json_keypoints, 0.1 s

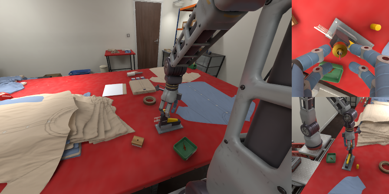R 686 -68 151, 0 0 -100, 57 -82 0, 31, tips 18 -23 146, 18 24 147, -18 23 147, -18 -23 146. Base. Camera 321 165 527, 80 -23 -55, -28 -96 0
{"arm": {"points": [686.5, -67.9, 271.4, 671.8, -47.2, 151.4, 701.1, -89.0, 151.5], "thumb": [18.4, -23.4, 146.4], "index": [18.4, 23.7, 146.6], "middle": [-18.4, 23.2, 146.7], "ring": [-18.4, -22.9, 146.3]}, "base": [0.0, 0.0, 0.000]}

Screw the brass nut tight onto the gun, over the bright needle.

{"arm": {"points": [693.9, -74.3, 271.4, 670.7, -64.2, 151.4, 717.2, -84.8, 151.5], "thumb": [18.4, -23.5, 146.2], "index": [18.4, 24.0, 146.7], "middle": [-18.4, 23.6, 146.8], "ring": [-18.4, -23.3, 146.4]}, "base": [0.0, -0.1, 0.000]}
